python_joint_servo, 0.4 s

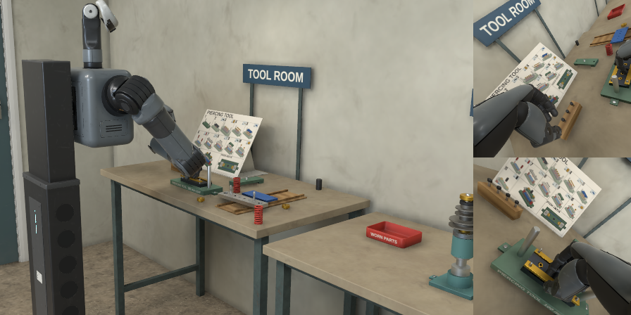R joints 38 14 -69 96 2 -85 79, 507 98 853, 2 1 -100, 100 1 2, 8, tips 17 34 124, 25 59 125, 6 59 124, -14 43 56. L joints 14 56 4 106 69 -79 -10, 570 390 1013, -1 0 -100, -89 46 0, 18, tips 17 -30 123, 25 -64 124, 6 -64 125, -13 -40 67. Torso joints 686. Base. Camera -764 -1735 1393, 63 75 -20, 77 -64 1
right.servo_j([0.663, 0.239, -1.199, 1.671, 0.041, -1.482, 1.380])
right.gripper.move(0.008)
right.move_thumb(0.017, 0.034, 0.124)
right.move_index(0.025, 0.059, 0.125)
right.move_middle(0.006, 0.059, 0.124)
right.move_ring(-0.014, 0.043, 0.056)
left.servo_j([0.237, 0.985, 0.072, 1.854, 1.196, -1.373, -0.176])
left.gripper.move(0.018)
left.move_thumb(0.017, -0.030, 0.123)
left.move_index(0.025, -0.064, 0.124)
left.move_middle(0.006, -0.064, 0.125)
left.move_ring(-0.013, -0.040, 0.067)
torso.move(0.686)
base.move(0.000, 0.000, 0.000)

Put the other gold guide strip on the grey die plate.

right.servo_j([0.662, 0.237, -1.200, 1.667, 0.040, -1.479, 1.380])
right.gripper.move(0.013)
right.move_thumb(0.017, 0.031, 0.124)
right.move_index(0.025, 0.062, 0.125)
right.move_middle(0.006, 0.062, 0.124)
right.move_ring(-0.013, 0.043, 0.057)
left.move_ring(-0.013, -0.040, 0.066)
